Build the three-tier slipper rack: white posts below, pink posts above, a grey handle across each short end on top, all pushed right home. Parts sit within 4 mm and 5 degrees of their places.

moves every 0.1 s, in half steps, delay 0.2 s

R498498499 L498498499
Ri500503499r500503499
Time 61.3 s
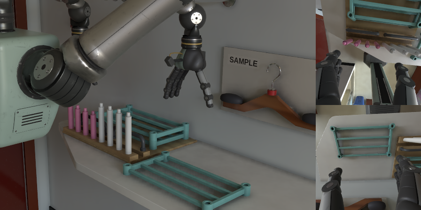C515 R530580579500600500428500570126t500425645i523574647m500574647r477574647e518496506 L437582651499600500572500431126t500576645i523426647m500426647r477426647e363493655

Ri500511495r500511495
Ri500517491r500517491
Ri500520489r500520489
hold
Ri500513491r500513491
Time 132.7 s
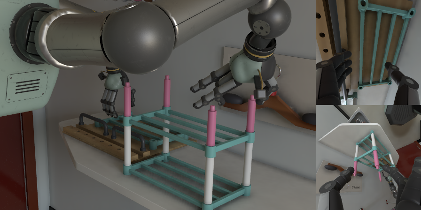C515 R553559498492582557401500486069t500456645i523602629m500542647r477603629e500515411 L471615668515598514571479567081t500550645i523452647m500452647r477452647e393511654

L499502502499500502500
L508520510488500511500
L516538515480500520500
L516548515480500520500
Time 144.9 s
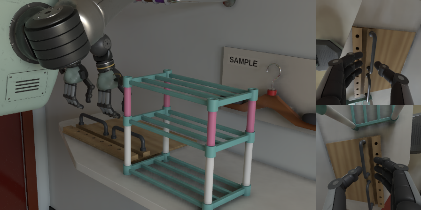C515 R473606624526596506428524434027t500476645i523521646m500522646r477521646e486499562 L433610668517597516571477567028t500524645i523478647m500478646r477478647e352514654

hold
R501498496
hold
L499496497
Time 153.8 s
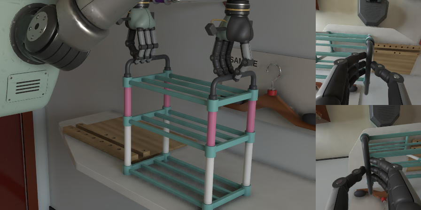C515 R553553536499600500432499573007t500486644i523511646m500511646r477512646e523472467 L491553591501600499431501573008t500513644i523488646m500488646r477488646e419465615

L497504501
Rt500521490i500488495m500487495r500488495 Lt500479489i500513494m500512495r500513494
Rt500507497i500496498m500496498r500496498 Lt500492497i500505498m500504498r500505498
R497500501t500499500i500501500m500501500r500501500 L497502501t500501500i500499500m500499500r500499500
hold
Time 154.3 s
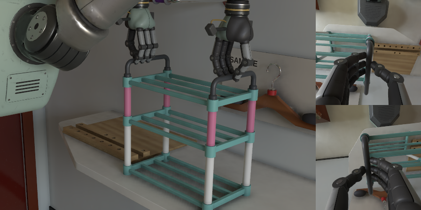C515 R553553535499600501432499573009t500485644i523512646m500512646r477513646e523473467 L491553591501600499431501573009t500514644i523487646m500488646r477488646e419465615

Ri500501500m500501500r500501500 Lt500501500i500499500m500499500r500499500
Rt500499500i500501500r500501500 L496500499m500499500
Rt500497500i500503500m500503500r500503500 Lt500502500i500497500m500497500r500497500
R496496499t500492500i500509500m500509500r500507500 Lt500507500i500492500m500493500r500492500
R495492497t500488500i500511500m500512500r500510500 L494494498t500512500i500489500m500490500r500489500
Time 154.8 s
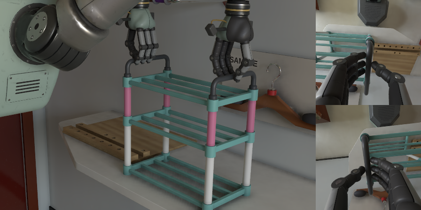C515 R554553536499600500432499573013t500483644i523514647m500514647r477515646e523473467 L491553591501600499432501573013t500516645i523485647m500485646r477486647e419465615

R486472488t500487500i500512500m500512500r500512500e487486494 L487474491t500513500i500488500m500488500r500488500
R470452480t500492500 L474456481t500509500i500492500
R444444475496500495500i500505500 L453450469e468472491
R425452479491500492500 L438456464e461474498
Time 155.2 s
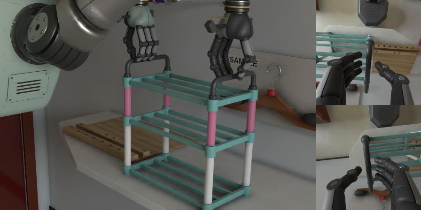C515 R551548533499600500432499573037t500472644i523526647m500526647r477526646e520470464 L490548589501600499432501573036t500527645i523474647m500474646r477474647e417463614

R413464493486500488500e465458510 L429468470e458480509
R412474507483500486500e460450531 L426478478502500501500
R419480514483500486500e463454538 L432486484
R430484512484500487500e467462536 L441488488
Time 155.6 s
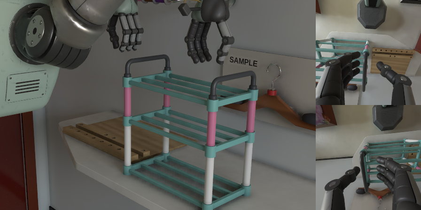C515 R534540531508599492433511573039t500471644i523528647m500528647r477528646e512462464 L476541582501600500432501573040t500529645i523472647m500472646r477472647e406458616

R445486504489500491500e470470531 L454490486
R458488501493500493500 L464492486501500503500
R477494499 L479494491
R491498499498500499500
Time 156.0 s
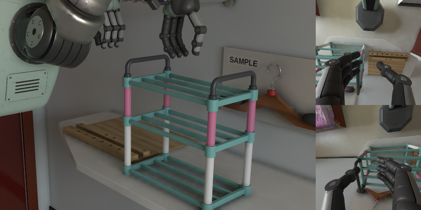C515 R523537533516597483434523571039t500471644i523528647m500528647r477528646e506455470 L465539580500600500432500573040t500529645i523472647m500472646r477472647e400457618

L498500499
hold
hold
hold
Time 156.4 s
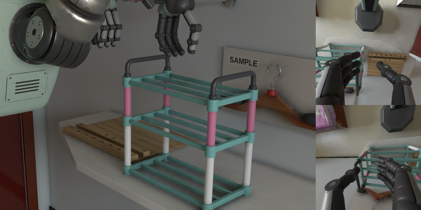C515 R522537532517597482434524571039t500471644i523528647m500528647r477528646e505455471 L465539580499600500432499573040t500529645i523472647m500472646r477472647e400457618

hold
R495498497 L495498497
hold
R496498499
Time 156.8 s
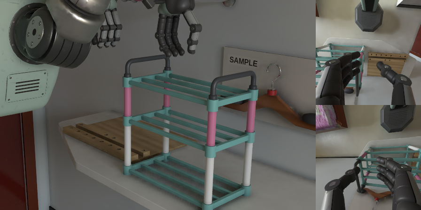C515 R522537532517597483434524571039t500471644i523528647m500528647r477528646e505455471 L464539579499600500432499573040t500529645i523472647m500472646r477472647e400457618

hold
hold
hold
hold
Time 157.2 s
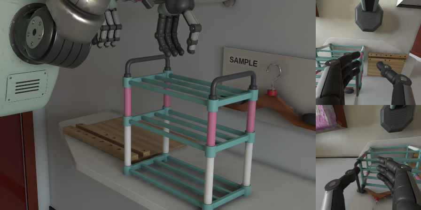C515 R522537532516597483434524571039t500471644i523528647m500528647r477528646e505455471 L465539579499600500432499573040t500529645i523472647m500472646r477472647e400457618

hold
hold
hold
hold
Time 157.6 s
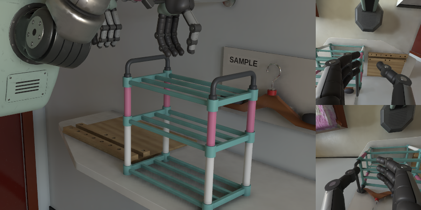C515 R522537532517597483434524571039t500471644i523528647m500528647r477528646e505455471 L464539579499600500432499573040t500529645i523472647m500472646r477472647e400457618

done
